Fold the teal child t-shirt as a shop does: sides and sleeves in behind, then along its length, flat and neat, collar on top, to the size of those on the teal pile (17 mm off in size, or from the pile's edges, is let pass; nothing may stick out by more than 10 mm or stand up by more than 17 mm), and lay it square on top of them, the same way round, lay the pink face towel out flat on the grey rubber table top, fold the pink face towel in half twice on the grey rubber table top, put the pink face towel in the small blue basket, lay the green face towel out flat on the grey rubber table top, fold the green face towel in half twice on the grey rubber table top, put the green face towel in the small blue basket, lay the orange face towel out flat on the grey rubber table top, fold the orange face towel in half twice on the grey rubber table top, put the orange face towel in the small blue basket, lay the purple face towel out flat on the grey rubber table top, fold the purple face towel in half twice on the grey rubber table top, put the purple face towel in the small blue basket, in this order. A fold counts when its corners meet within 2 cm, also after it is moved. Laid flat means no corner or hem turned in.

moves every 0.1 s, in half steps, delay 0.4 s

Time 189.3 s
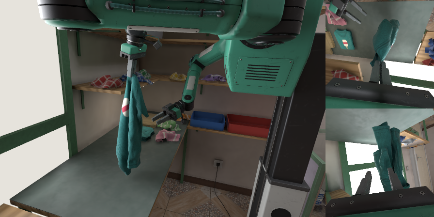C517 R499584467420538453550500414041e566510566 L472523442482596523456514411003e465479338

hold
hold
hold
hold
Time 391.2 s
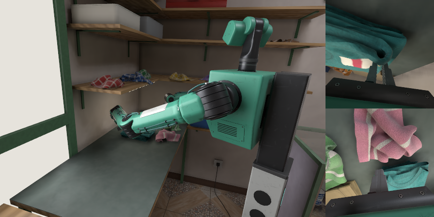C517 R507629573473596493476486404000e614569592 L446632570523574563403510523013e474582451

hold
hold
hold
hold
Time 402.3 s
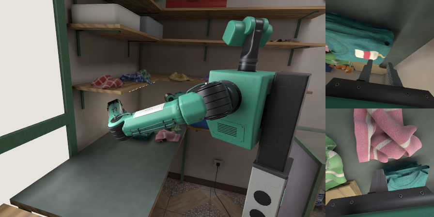C517 R507629573473596493476486404000e614569592 L443619559516575565403500523036e465578435

L508528491
L508530494
L508528494
L505522496
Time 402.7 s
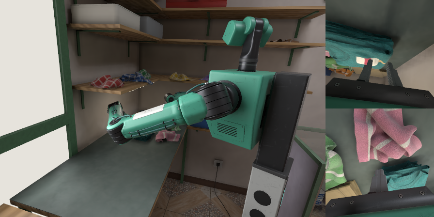C517 R507629573473596493476486404000e614569592 L444623554515576563403500523036e465580430

L503514498
hold
L502502499
hold
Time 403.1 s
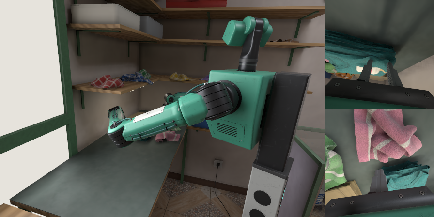C517 R507629573473596493476486404000e614569592 L445630553515576563403500523036e466583429

hold
hold
L503486498e495488504
L503472498498500501500
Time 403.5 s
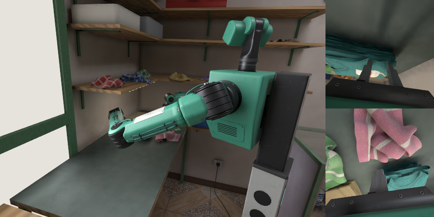C517 R507629573473596493476486404000e614569592 L445632553515576563403500523035e467584430

L503460500
L507458502
L521466511
L541476524
L564482539
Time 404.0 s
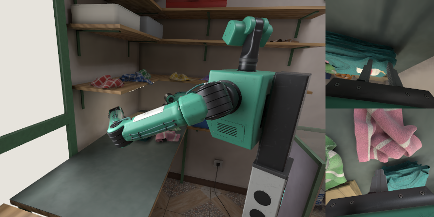C517 R507629573473596493476486404000e614569592 L445630553515577562403500523036e466582429

L579484553
L587488559
L584490556e520498555
L572498547e519498551
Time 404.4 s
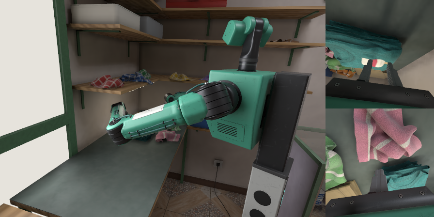C517 R507629573473596493476486404000e614569592 L448623555515577562403500523036e465580431

L556504540e522504544
R500498497 L543514532e522508538
L534518524
L523522513
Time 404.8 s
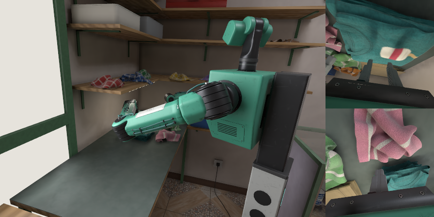C517 R507629573473596493476486404000e614569592 L465621566515577562403500523036e469580441

L512526503
L507528499
L506530498
L503524498
